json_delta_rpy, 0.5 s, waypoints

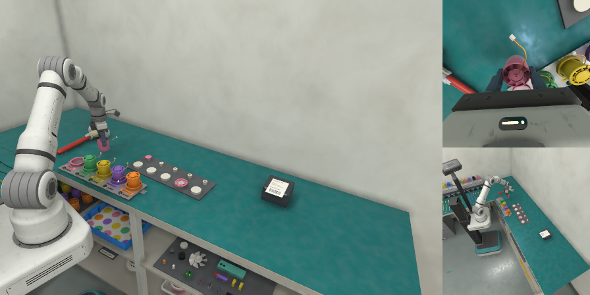R 493 426 101, 1 0 -100, -28 -96 0, 54. Base. Camera -89 -823 807, 68 55 -48, 66 -75 7

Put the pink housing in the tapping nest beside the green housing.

{"arm": {"position": {"x": -120.0, "y": 26.1, "z": -1.7}, "rotation": {"roll": -0.2, "pitch": 0.2, "yaw": -2.4}, "grip": 0.44}, "base": {"forward": 0.1, "left": 0.0, "turn_left": 0.0}}
